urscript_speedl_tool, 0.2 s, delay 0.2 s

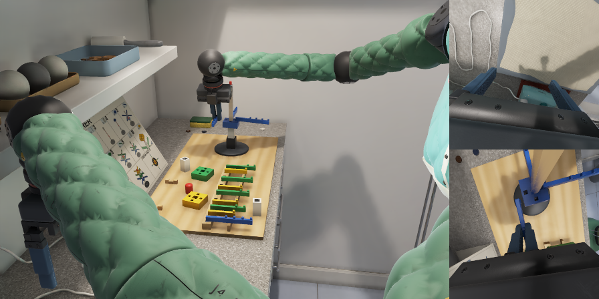R -37 472 1385, 6 97 25, 98 -1 -21, 7. L -251 398 523, 0 100 0, -14 0 -99, 110. Base. Camera 642, -1 40 92, 100 2 0

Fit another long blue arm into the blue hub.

speedl(in_tool([0.000, 0.053, -0.004, 0.02, -0.02, 0.02]), a=5) # right
rq_move(255) # right
speedl(in_tool([0.000, 0.000, 0.000, 0.00, 0.00, 0.00]), a=5) # left
rq_move(0) # left
set_base([0.000, 0.000, 0.00])
